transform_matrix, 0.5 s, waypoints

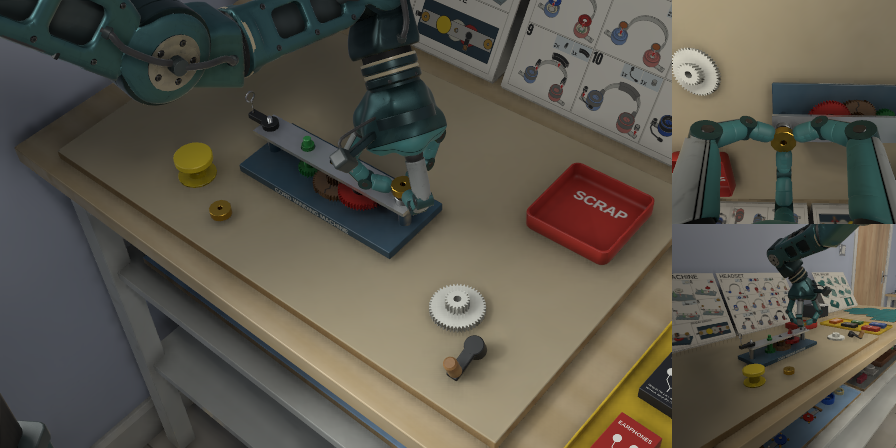R 369 -345 77, 0 0 -100, 89 45 0, 23, tips 0 -20 136, 17 10 135, -16 9 135. Base. Camera -441 -454 894, 67 16 -72, 13 -99 -9
matrix: -0.453 0.891 0.003 0.369 0.891 0.453 0.001 -0.345 0.000 0.003 -1.000 0.077; gripper: 0.023; thumb: 0.000 -0.020 0.136; index: 0.017 0.010 0.135; middle: -0.016 0.009 0.135
base: 0.000 0.000 0.000

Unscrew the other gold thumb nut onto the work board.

matrix: -0.998 0.065 0.002 0.369 0.065 0.998 -0.005 -0.345 -0.002 -0.004 -1.000 0.077; gripper: 0.007; thumb: 0.000 -0.014 0.132; index: 0.009 0.005 0.130; middle: -0.008 0.005 0.129
